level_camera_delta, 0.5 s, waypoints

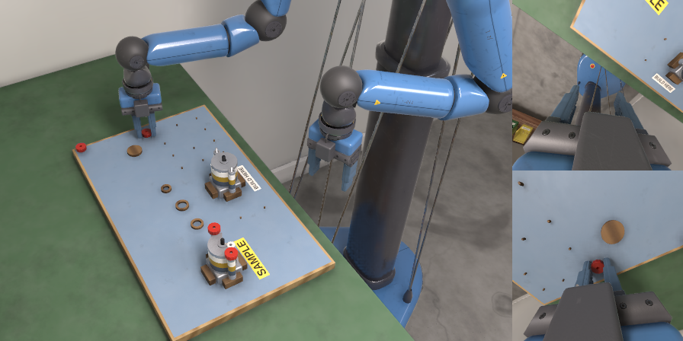R -272 964 1138, 0 100 0, -98 1 -20, 23. L 153 867 881, 0 100 0, -81 0 59, 67. Base. Camera 1004, 0 70 72, 100 0 0

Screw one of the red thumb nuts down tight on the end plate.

R561405451500481500477 L500500500
